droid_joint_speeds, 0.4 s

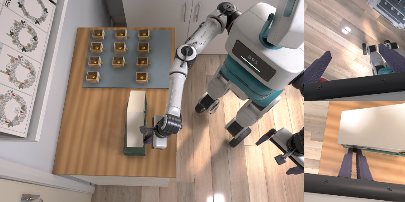R joints 96 -7 -91 34 -107 91 -99, 665 -72 1017, 27 -25 -93, -66 -75 1, 11. L joints -16 130 38 103 131 -95 35, 377 315 1184, 0 0 -100, 0 -100 0, 128. Torso joints 382. Base. Camera 801 175 2126, -23 -31 -92, -76 65 -3

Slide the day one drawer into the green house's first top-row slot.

[0.00, 0.00, 0.00, -0.01, 0.00, 0.00, -0.01, 0.83, 0.00, 0.00, 0.00, 0.00, 0.00, 0.00, 0.00, 0.00, 0.000, 0.000, 0.000, 0.000]
